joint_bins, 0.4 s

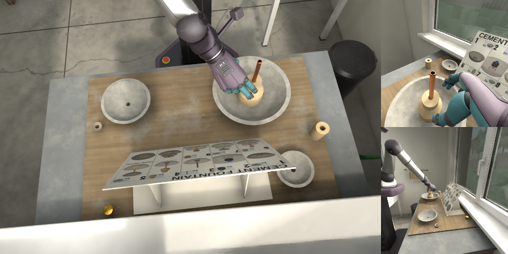R joints 43 52 54 118 -2 3 -24, 478 154 153, -19 40 -90, 91 43 0, 68, tips 15 5 125, 24 88 126, 6 88 126, -10 40 66, -21 40 59. Torso joints 743. Base. Camera 876 31 871, -34 -5 -94, 2 100 -6

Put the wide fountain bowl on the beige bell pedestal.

128 128 128 128 128 128 128 234 128 118 128 127 138 128 127 138 128 126 139 159 128 130 149 128 128 128 128
